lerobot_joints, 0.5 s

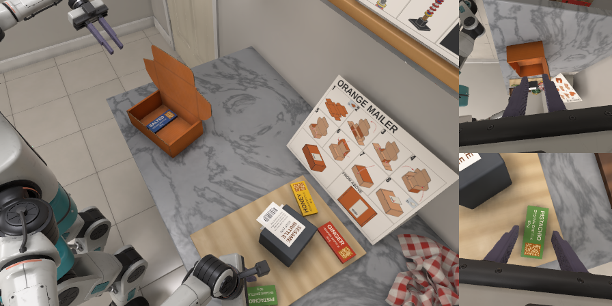R joints 72 114 -90 116 -107 58 51, 299 -609 840, 26 -24 -93, -68 -73 0, 70. L joints 90 50 -86 49 -38 92 93, 567 274 1006, 0 -82 -58, 100 1 0, 30. Torso joints 315. Base. Camera 148 -666 1694, 42 39 -82, 67 -74 0
{"right_j1.pos": 72.4, "right_j2.pos": 114.3, "right_j3.pos": -89.9, "right_j4.pos": 115.6, "right_j5.pos": -107.4, "right_j6.pos": 58.4, "right_j7.pos": 51.2, "right_grip.pos": 55, "left_j1.pos": 90.2, "left_j2.pos": 49.6, "left_j3.pos": -86.4, "left_j4.pos": 49.4, "left_j5.pos": -37.5, "left_j6.pos": 91.7, "left_j7.pos": 92.5, "left_grip.pos": 23, "t1.pos": 314.5, "forward.pos": 0.0, "left.pos": 0.0, "turn_left.pos": 0.0}

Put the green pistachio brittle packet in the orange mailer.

{"right_j1.pos": 71.6, "right_j2.pos": 113.6, "right_j3.pos": -91.8, "right_j4.pos": 115.1, "right_j5.pos": -109.0, "right_j6.pos": 56.1, "right_j7.pos": 52.5, "right_grip.pos": 32, "left_j1.pos": 90.2, "left_j2.pos": 49.6, "left_j3.pos": -86.4, "left_j4.pos": 49.4, "left_j5.pos": -37.5, "left_j6.pos": 91.7, "left_j7.pos": 92.5, "left_grip.pos": 23, "t1.pos": 314.6, "forward.pos": -0.1, "left.pos": 0.1, "turn_left.pos": 0.0}
